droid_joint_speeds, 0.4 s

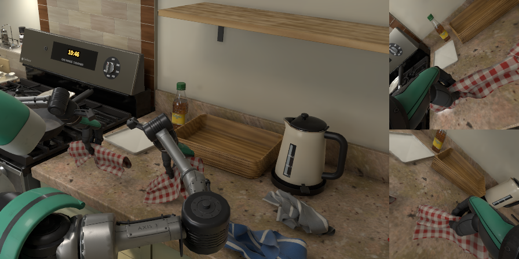R joints 104 51 -81 109 -114 80 -120, 558 -145 1002, -1 3 -100, 100 0 -1, 0, tips 15 42 122, 20 57 125, 4 56 124, -13 53 122, -28 55 109. L joints 111 55 -88 118 68 -81 69, 523 148 1003, -1 -3 -100, -100 -6 1, 3, tips 16 -39 123, 21 -56 125, 4 -58 124, -13 -57 121, -28 -56 110. Torso joints 201. Base. Camera -308 -752 1638, 77 48 -42, 54 -84 4

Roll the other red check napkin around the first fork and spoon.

[0.00, 0.00, 0.00, 0.00, 0.00, 0.00, 0.00, 1.00, 0.000, 0.000, 0.000, 0.000, 0.000, 0.000, 0.000, 0.000, 0.000, 0.000, 0.000, 0.000, 0.000, 0.000, 0.000, 0.00, 0.00, 0.00, 0.00, 0.00, 0.00, 0.00, 0.98, -0.003, 0.012, 0.004, 0.000, -0.005, 0.002, -0.001, -0.001, 0.003, 0.000, -0.002, 0.002, 0.000, 0.003, 0.002, 0.000, 0.000, 0.000, 0.000]
